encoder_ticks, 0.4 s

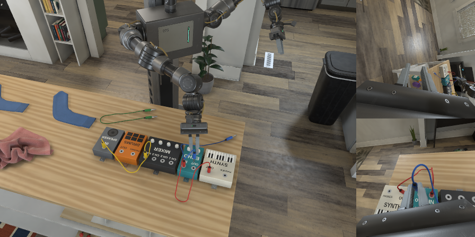R joints 104 3 -123 41 -55 -11 -24, 849 -225 150, 71 -28 -65, -38 -92 -2, 12. L joints 16 117 -12 126 -32 3 -12, 485 468 250, 75 -19 -64, 30 -76 58, 28. Torso joints 646. Base. Camera 1459 -566 1058, -64 28 -71, 40 92 0
3231,2080,646,2518,1417,1924,1771,12,2234,3381,1914,3486,1687,2078,1917,28,646,0,0,2048

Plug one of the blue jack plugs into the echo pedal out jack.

3189,2080,661,2511,1433,1885,1749,0,2234,3380,1913,3488,1688,2075,1915,28,648,0,0,2048
